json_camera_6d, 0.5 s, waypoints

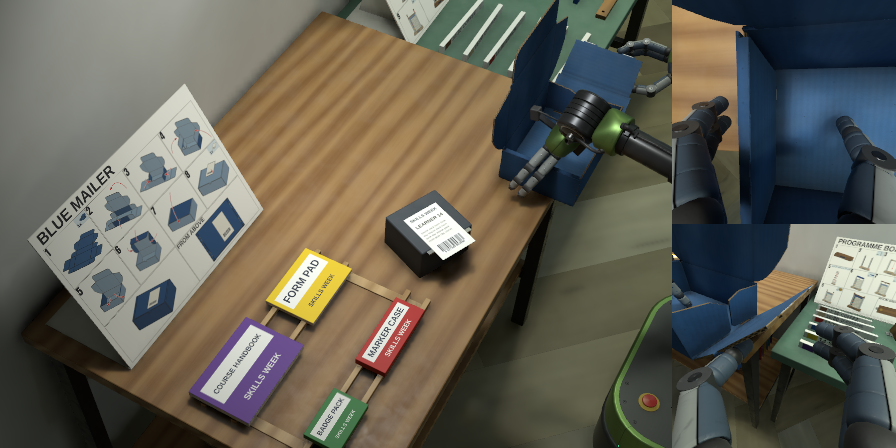R 619 -328 2080, -97 4 25, 8 -89 46, 68, tips 0 -44 146, 12 42 147, -12 40 147. L 395 -105 1939, -38 54 75, 56 -51 65, 119, tips 0 69 145, 12 -67 146, -12 -67 147. Base. Camera 1444, 0 -65 -76
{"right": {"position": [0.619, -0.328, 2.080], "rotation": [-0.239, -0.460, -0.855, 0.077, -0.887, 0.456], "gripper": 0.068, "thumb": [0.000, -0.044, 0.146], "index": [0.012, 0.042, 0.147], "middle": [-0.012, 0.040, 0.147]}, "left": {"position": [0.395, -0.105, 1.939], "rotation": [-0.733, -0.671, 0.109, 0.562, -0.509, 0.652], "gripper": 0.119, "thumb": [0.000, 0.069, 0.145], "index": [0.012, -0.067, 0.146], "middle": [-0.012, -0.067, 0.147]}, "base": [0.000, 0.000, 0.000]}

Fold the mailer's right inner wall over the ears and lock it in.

{"right": {"position": [0.571, -0.329, 2.020], "rotation": [-0.533, -0.604, -0.593, 0.084, -0.735, 0.673], "gripper": 0.041, "thumb": [0.000, -0.026, 0.144], "index": [0.012, 0.028, 0.146], "middle": [-0.012, 0.026, 0.146]}, "left": {"position": [0.396, -0.098, 1.946], "rotation": [-0.729, -0.673, 0.125, 0.556, -0.476, 0.681], "gripper": 0.121, "thumb": [0.000, 0.071, 0.145], "index": [0.012, -0.068, 0.146], "middle": [-0.012, -0.067, 0.146]}, "base": [0.000, 0.000, 0.000]}
